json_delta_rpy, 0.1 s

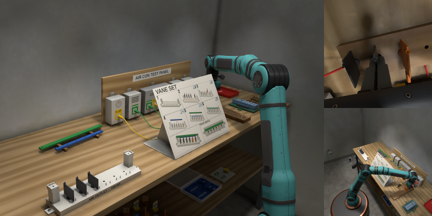R 754 -362 51, 0 1 -100, -100 -5 0, 2. Base. Camera -306 1039 649, 67 -65 -36, -67 -74 6

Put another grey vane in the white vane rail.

{"arm": {"position": {"x": -0.1, "y": 1.0, "z": 0.0}, "grip": 0.00}}
